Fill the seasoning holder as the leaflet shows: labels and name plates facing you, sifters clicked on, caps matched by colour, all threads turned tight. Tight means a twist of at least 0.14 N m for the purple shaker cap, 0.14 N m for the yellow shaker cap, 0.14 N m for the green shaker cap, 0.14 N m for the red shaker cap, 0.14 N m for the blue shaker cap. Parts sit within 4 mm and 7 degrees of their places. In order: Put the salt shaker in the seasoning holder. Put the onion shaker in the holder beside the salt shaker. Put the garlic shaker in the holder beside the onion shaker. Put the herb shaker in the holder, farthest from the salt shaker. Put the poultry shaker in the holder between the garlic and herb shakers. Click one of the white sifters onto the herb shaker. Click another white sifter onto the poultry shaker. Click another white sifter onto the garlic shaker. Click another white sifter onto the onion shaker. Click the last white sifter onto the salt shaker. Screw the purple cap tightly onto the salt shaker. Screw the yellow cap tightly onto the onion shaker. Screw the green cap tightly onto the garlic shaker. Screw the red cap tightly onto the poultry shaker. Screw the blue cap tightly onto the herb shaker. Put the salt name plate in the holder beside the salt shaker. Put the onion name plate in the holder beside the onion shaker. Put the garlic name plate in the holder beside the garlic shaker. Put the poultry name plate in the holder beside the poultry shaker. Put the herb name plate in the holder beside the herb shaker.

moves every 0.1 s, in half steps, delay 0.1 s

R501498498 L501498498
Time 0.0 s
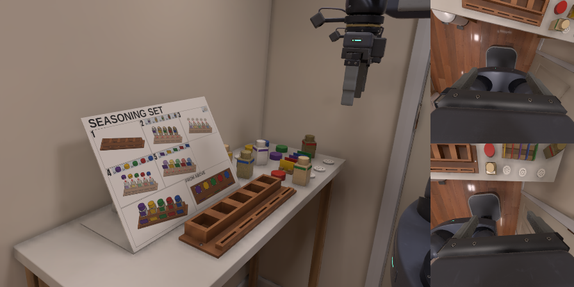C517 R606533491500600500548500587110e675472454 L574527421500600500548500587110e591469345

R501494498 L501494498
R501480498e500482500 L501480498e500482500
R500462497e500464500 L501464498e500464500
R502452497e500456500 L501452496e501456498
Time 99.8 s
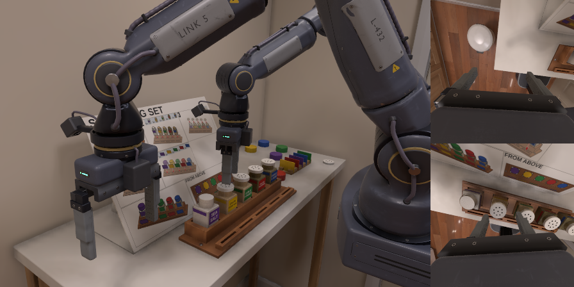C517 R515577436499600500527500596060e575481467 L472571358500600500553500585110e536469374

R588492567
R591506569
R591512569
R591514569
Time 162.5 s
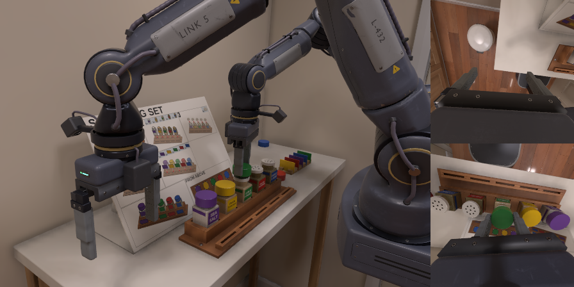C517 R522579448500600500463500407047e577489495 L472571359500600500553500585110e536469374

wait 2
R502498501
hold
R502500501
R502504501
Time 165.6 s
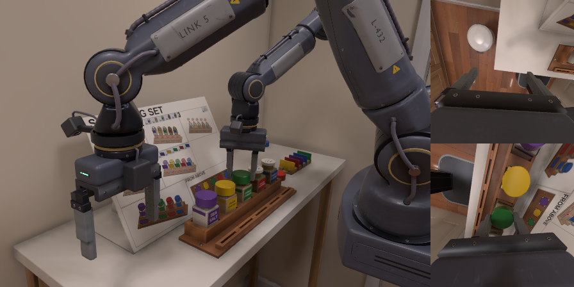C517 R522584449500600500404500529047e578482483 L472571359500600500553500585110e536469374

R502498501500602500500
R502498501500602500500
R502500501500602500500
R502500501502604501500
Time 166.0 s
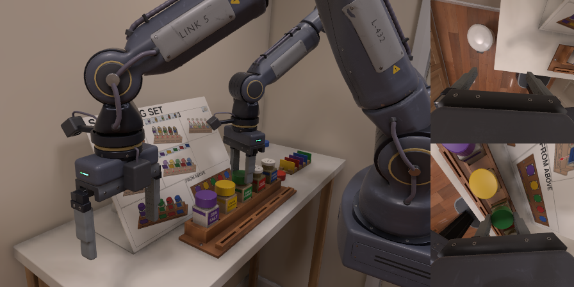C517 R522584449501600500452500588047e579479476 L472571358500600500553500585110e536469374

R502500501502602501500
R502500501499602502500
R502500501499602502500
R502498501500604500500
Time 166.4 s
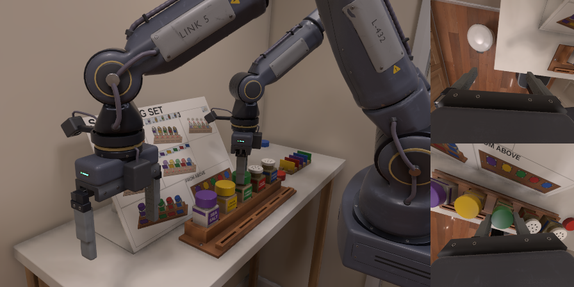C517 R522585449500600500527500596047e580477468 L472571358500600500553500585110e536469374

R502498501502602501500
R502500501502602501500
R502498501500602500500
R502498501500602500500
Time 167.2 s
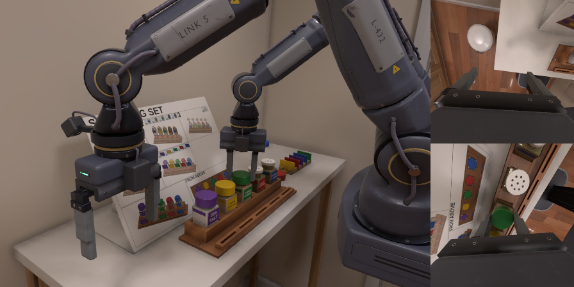C517 R522585449501600500596499473047e583476450 L472571359500600500553500585110e536469374

R502498501499604502500
R502498501500602500500
R502498501500604500500
R503498499502596501500
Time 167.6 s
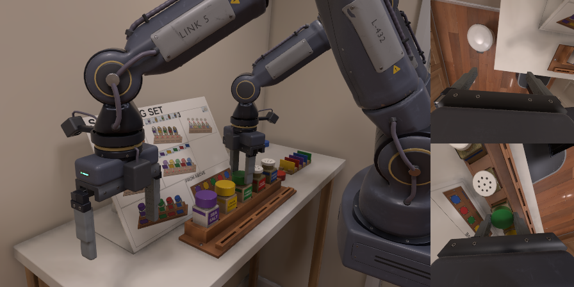C517 R522585449501600500550499413047e584479441 L472571359500600500553500585110e536469374

R503498499502560501500
R503498499500520500500
hold
hold
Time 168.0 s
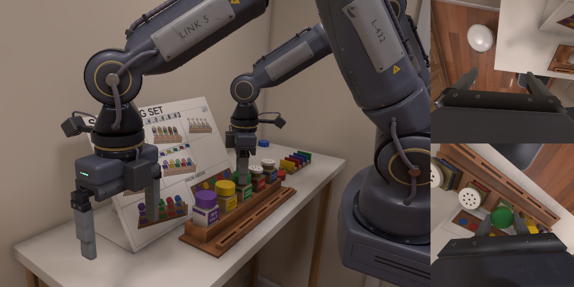C517 R522585449500600500505500400047e584481435 L472571359500600500553500585110e536469374

R502498501499500502510
hold
hold
hold
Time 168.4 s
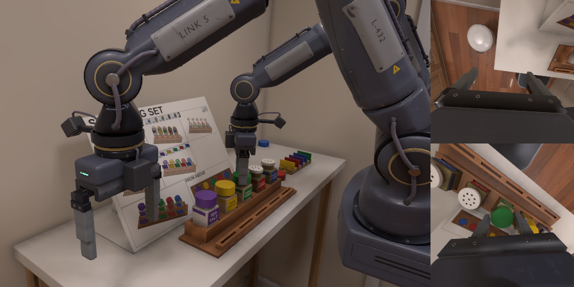C517 R522585449500600500505500400057e584480435 L472571358500600500553500585110e536469374

R504500501500492500500
R504500501500458500500
R504498501500422500500
R503498502500406500500
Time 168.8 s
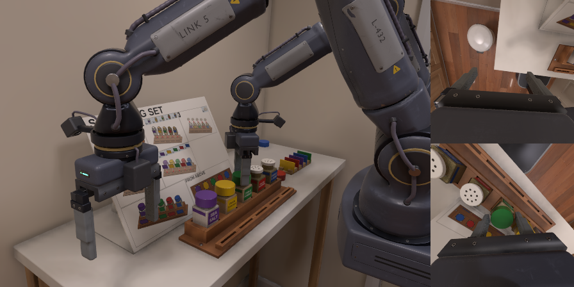C517 R522585449500600500527500404057e584480437 L472571358500600500553500585110e536469374

R502498501500404500500
R502498501500400500500
R503498499500402500500
R504498501500402500500
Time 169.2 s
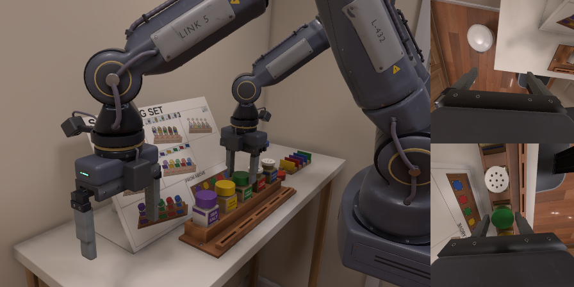C517 R522585449500600500584500446057e583477445 L472571359500600500553500585110e536469374

R502498501499402502500
R502500501497404501500
R503498502500404500500
R503498499500402500500
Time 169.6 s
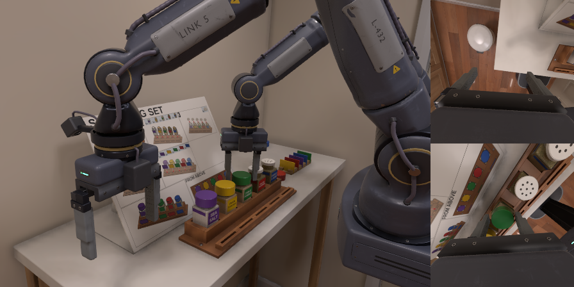C517 R522585449500600500599500517057e582476454 L472571359500600500553500585110e536469374

R503498499500410500500
R502498501500444500500
hold
hold
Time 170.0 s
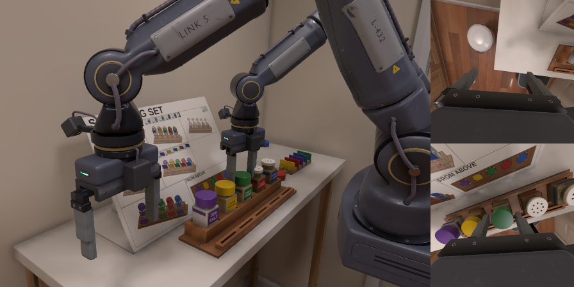C517 R522585449500600500576500565057e581476461 L472571359500600500553500585110e536469374

R504500501500500500484
hold
hold
hold
hold
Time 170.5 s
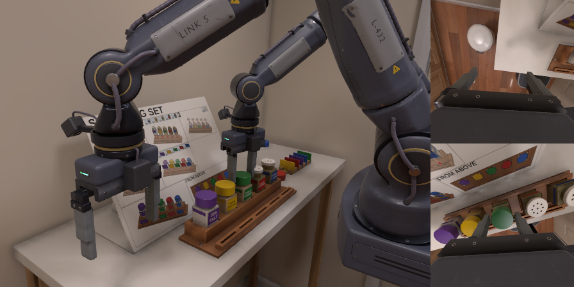C517 R522585449500600500576500565049e581476461 L472571359500600500553500585110e536469374

hold
hold
R503498499500502500492
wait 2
R502498501500536500500
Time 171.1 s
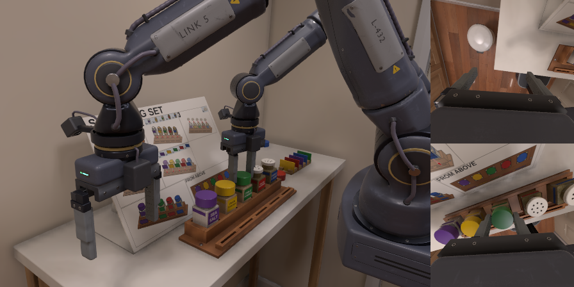C517 R522585449500600500577500564048e581476461 L472571359500600500553500585110e536469374

R502498501500574500500
R503498499500588500500
R503500499499588502500
R503500499499588502500
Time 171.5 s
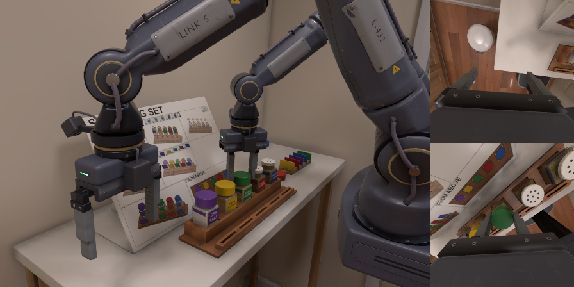C517 R522585449501600500597499525048e582476456 L472571359500600500553500585110e536469374

R502498501502588501500
R500498500502590501500
R502500501500588500500
R502500501499588502500
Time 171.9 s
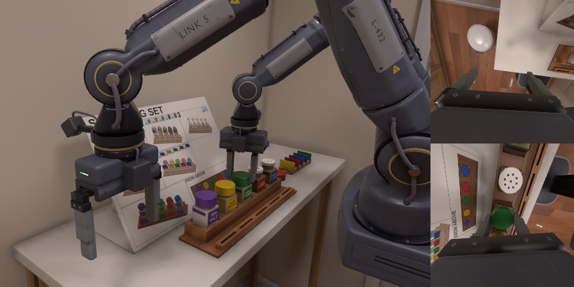C517 R522585449501600500591500459048e583477448 L472571358500600500553500585110e536469374

R502500501501586503500
R503500499502578501500
R502498501500568500500
R502498501500552500500
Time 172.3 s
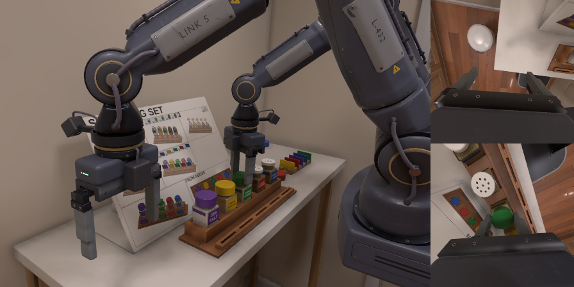C517 R522585449500600500549500413048e584479440 L472571359500600500553500585110e536469374

R502500501502534501500
R502500501502518501500
hold
hold
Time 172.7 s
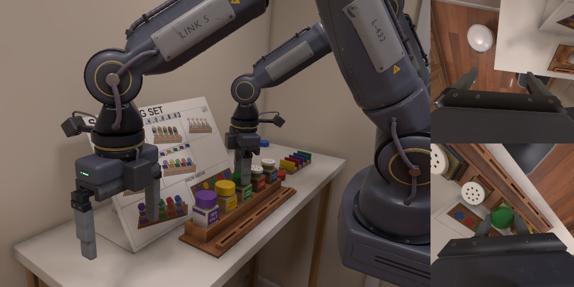C517 R522585449500600500524500403048e584480437 L472571358500600500553500585110e536469374

R502498501500500500518
hold
hold
hold
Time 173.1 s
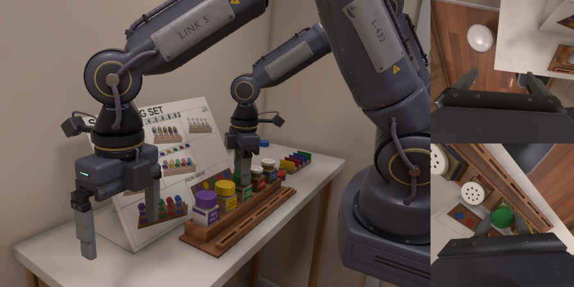C517 R522585449500600500523500403057e584480437 L472571359500600500553500585110e536469374

hold
hold
R503494502
R507470507
R514446519499496502500
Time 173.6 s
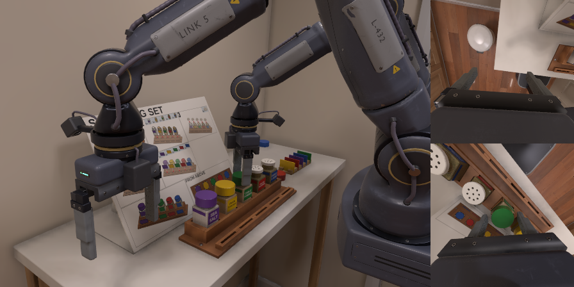C517 R522584449501600500523500403066e584480437 L472571359500600500553500585110e536469374

R530446546499474502500
R545460570500448500500
R552482582501426498500
R553498580500416500500
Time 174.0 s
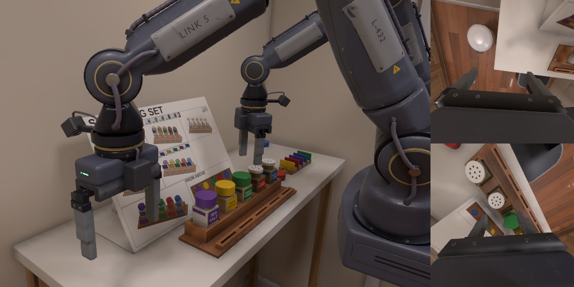C517 R529574460500600500549500413066e591471445 L472571359500600500553500585110e536469374

R551504576500412500500
R547504571500410500500
R545506567500412500500
R545506567500410500500
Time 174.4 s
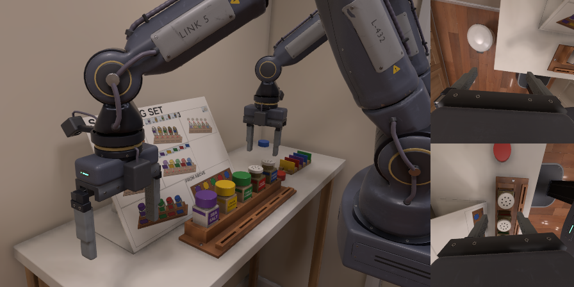C517 R539575477500600500593500462066e596465463 L472571359500600500553500585110e536469374

R545504567500410500500
R546506568500410500500
R547510571500410500500
R547518574500412500500
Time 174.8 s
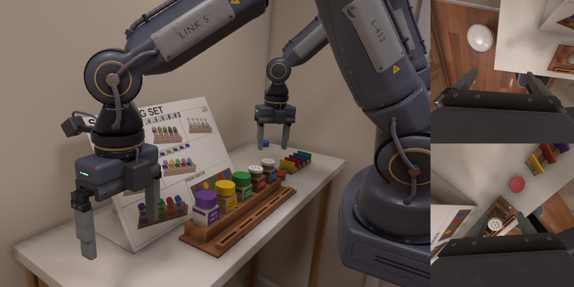C517 R549577492500600499596500529066e602463479 L472571359500600500553500585110e536469374

R543542566500418500500
R536564555502426501500
R523570534502450501500
R512562515500478500500
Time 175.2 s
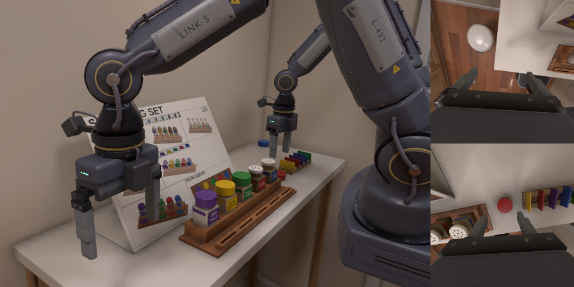C517 R557588505500600500564500577066e604466493 L472571359500600500553500585110e536469374

R507540504
R504516501
R503506499
hold
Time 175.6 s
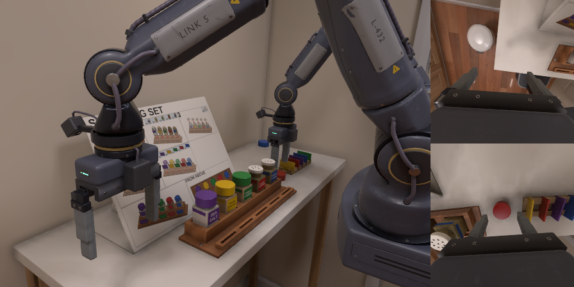C517 R558595506500600500559500580066e599470496 L472571359500600500553500585110e536469374

hold
hold
R502498501
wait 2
R503520499
R501542498
